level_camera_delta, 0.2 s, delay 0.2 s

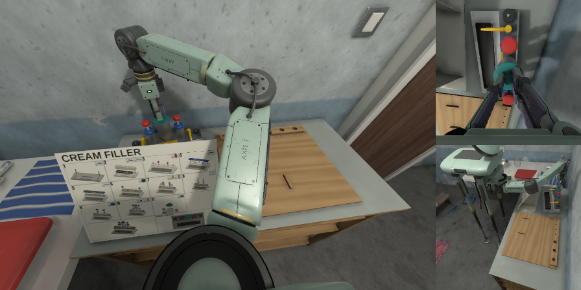R -234 355 498, -1 100 1, -30 -1 95, 15. Base. Head -7 47. Camera 1342, 0 73 68, 100 0 0

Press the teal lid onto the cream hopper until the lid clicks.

R500501501498500500510 E501500
